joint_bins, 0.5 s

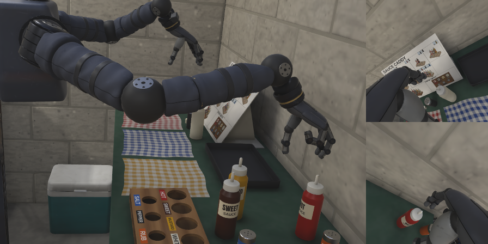R joints 68 58 -52 69 -123 69 -155, 655 -512 238, 0 0 -100, 95 -33 0, 69, tips 15 4 124, 24 87 125, 6 90 125, -10 40 66, -21 39 60. L joints 79 37 -59 106 54 -97 57, 577 143 318, 0 0 -100, -100 0 0, 96, tips 15 12 123, 21 -106 124, 4 -106 125, -13 -107 122, -28 -104 102. Torso joints 787. Base. Camera 33 -1267 605, 35 88 -33, 94 -34 9

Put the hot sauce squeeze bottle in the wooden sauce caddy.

131 101 124 69 128 101 99 169 128 130 128 128 128 128 128 125 128 128 128 128 128 128 127 128 128 128 128 128 128 128 255 128 128 128 128 128 128 128 128 128 128 128 128 128 128 128 128 128 128 128
